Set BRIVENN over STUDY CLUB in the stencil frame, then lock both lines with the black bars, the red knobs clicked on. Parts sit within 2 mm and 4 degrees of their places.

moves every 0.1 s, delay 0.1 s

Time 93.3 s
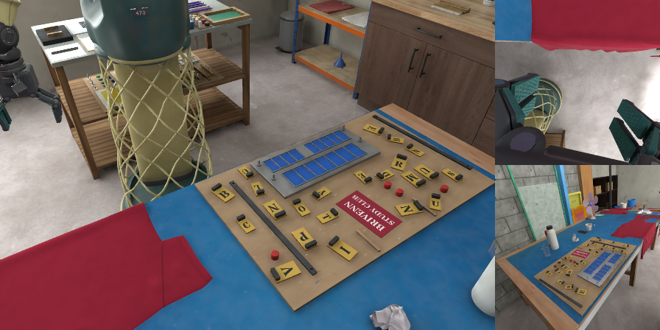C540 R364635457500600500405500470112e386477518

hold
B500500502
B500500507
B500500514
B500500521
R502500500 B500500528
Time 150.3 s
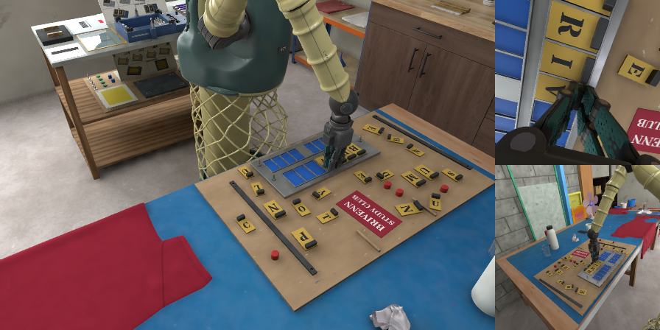C540 R573701494500600500554500416012e508542502

hold
hold
R500502501500500500510
hold
hold
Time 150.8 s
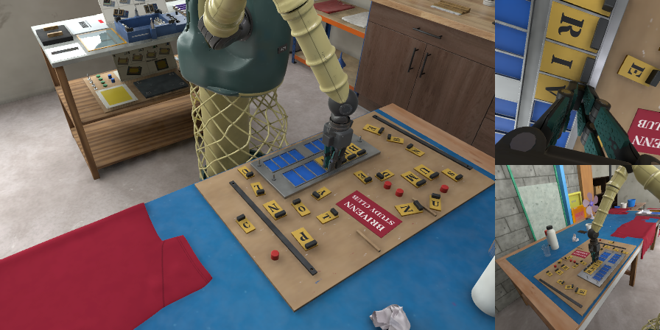C540 R573701495500600499554499416021e509543502

R500500501
hold
hold
R500496500
R501492501
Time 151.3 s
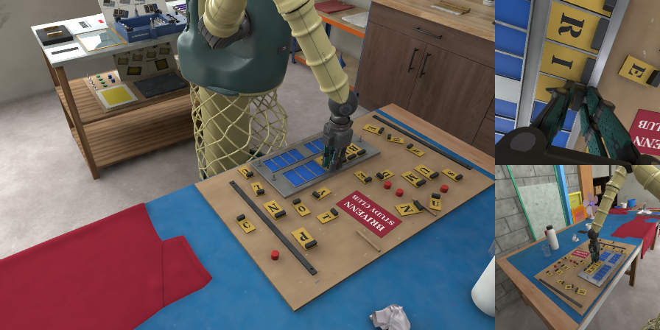C540 R573701495500600499554499416022e508542502

R503487504
R508485508500499500503
R519487518500497500500e505496506
R529490529500495500500e518497509
R538495538500493500500e533498514
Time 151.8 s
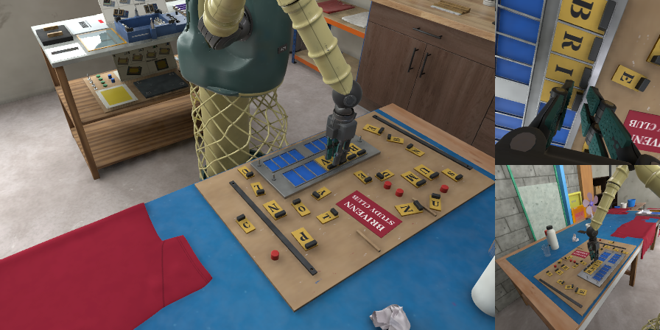C540 R579694501500600499557499418025e510539506

R545498544500492500500
R547500546501492500500
R547500546501492500500
R546501546501492500500
R546500547501492499500e538509519
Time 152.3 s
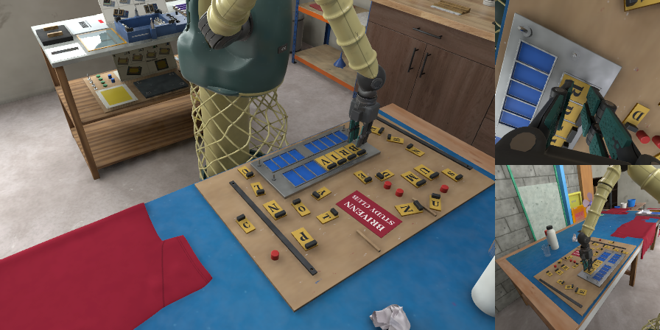C540 R603694525499600499568500427025e534541517

R547500546500492499500e536510519
R545500544500493499500
R538503538501494499500
R531504531501495499500
R519504519500496500500
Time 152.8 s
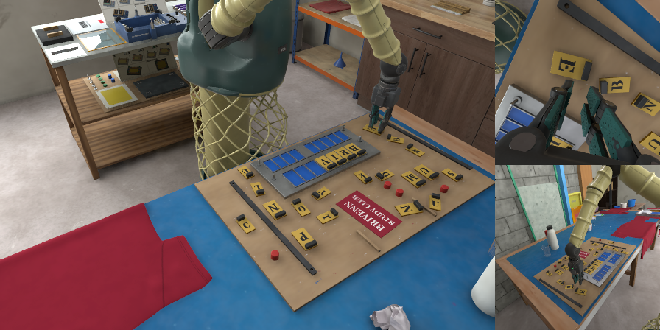C540 R628695550500600500578500438025e553546528

R509504509
R503502503
R500501500501500499500
R500500500
R500500500
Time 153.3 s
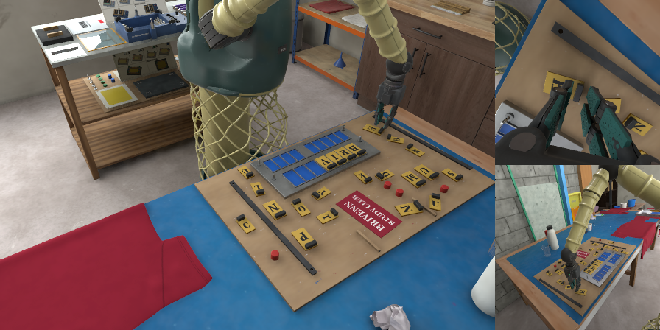C540 R630696552500600500579500439025e555548529

hold
hold
R499500499
hold
hold
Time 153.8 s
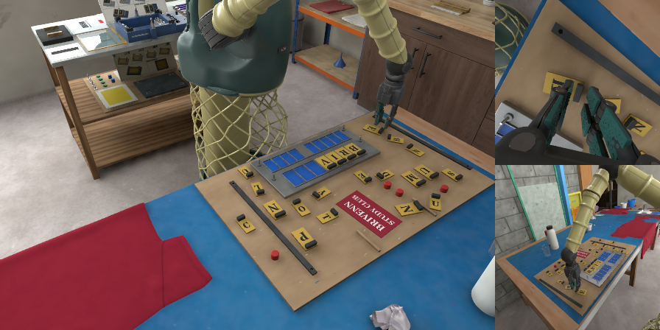C540 R630696552500600500579500439025e555548529

R500500500
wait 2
R500505500
R500511500
R501515500
R501515500
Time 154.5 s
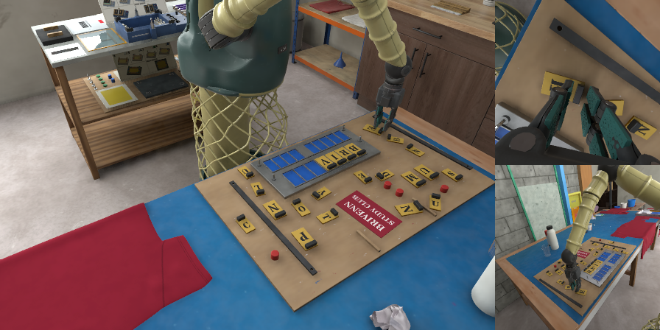C540 R631701552500600500579500439025e558550529

R500512500
R499508500
hold
R500501500
R500500500500500500475
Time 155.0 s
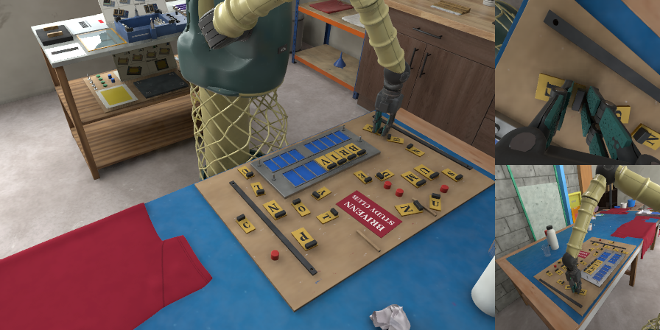C540 R630704552500600500579500439025e560552529

hold
hold
hold
hold
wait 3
R500496500
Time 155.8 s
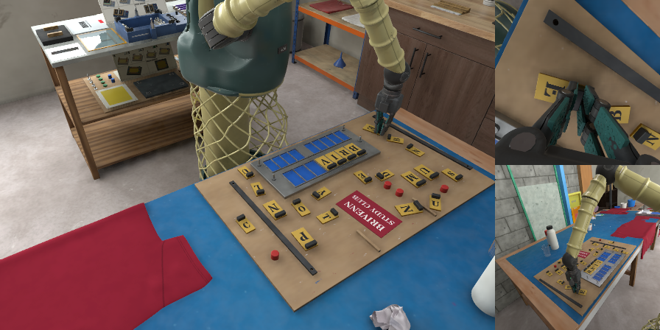C540 R630704552500600500579500439012e560552529

R500491500e495496498
R497486498e490492496
R492482493499501500500e485488495
R483481484499503500500e478484492
R474482475499504500500e471482489
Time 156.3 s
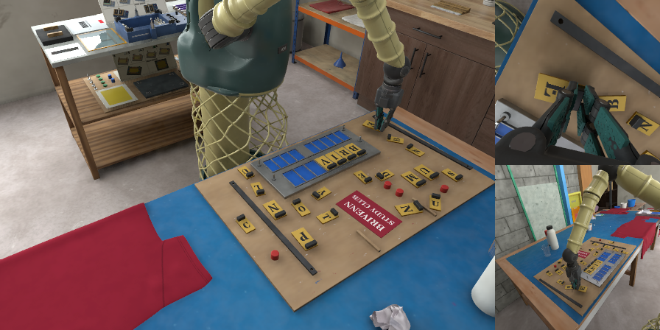C540 R627696548500600499578499437012e553546527

R464487466499505501500
R458492460499506501500
R455497458498507501500
R454499458498507501500
R454499458498506501500e466491486
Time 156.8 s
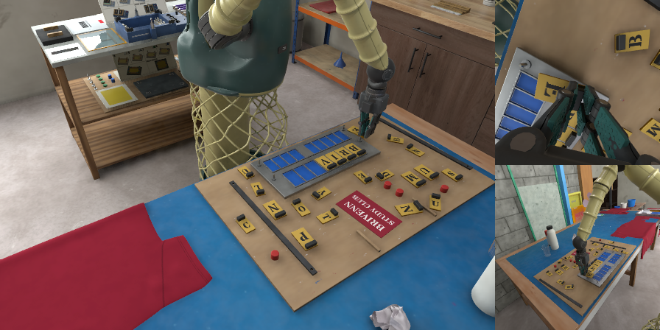C540 R604693526500600497570498429012e534538519

R454500457498506501500e466493486
R454500457498507501500e467494488
R455499457497507502500e467494489
R455499457497506502500
R456500459498506502500
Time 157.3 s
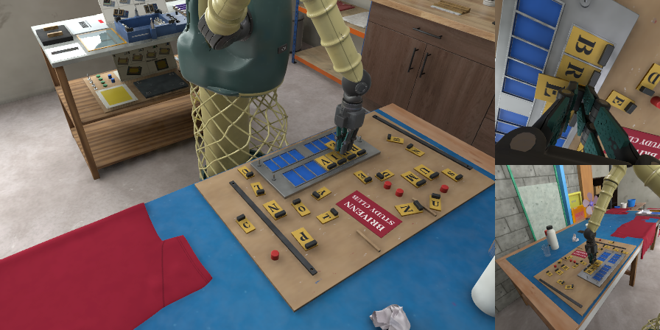C540 R579692502498600494561496421012e513535511

R461501463498506501500
R468501469498505501500
R479502480498503501500
R489504489499502501500e497502497
R496505496499501501500e502503498
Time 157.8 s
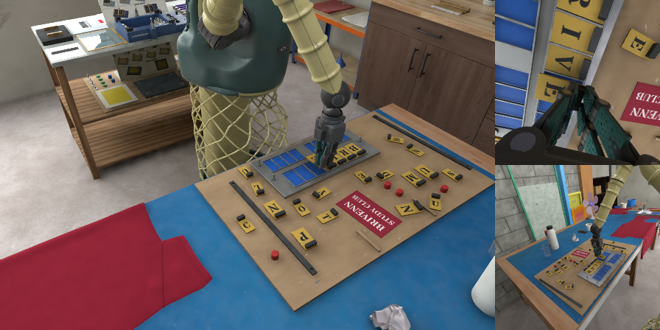C540 R563694488496600492555495416012e503535508

R500504499
hold
hold
hold
R500500500
R500501500
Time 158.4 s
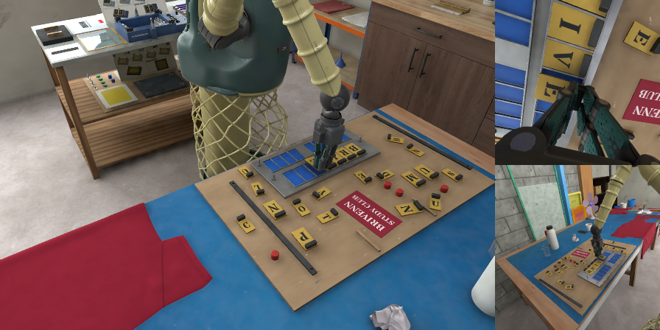C540 R563695488496600491554495416012e504536507

R500505501
R500509501
R500509501
R500507500
R500505501
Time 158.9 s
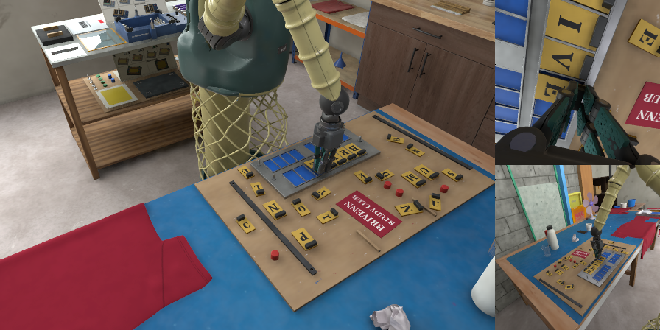C540 R563699488496600491554495416012e508538507

R500503501
R501501503
R501502505
R500503503503500499500
R499503501505500497500
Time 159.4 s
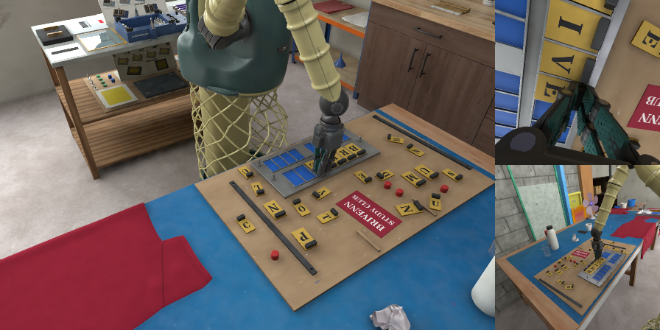C540 R564700489496600493554496416012e507539506

R499504501506500496500
R499504500505500497500
hold
R500502501
hold
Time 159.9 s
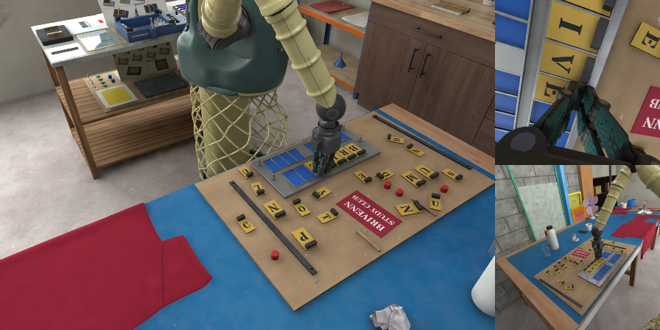C540 R563701488500600499554499416012e499543499

hold
R500502501500500500510
hold
hold
hold
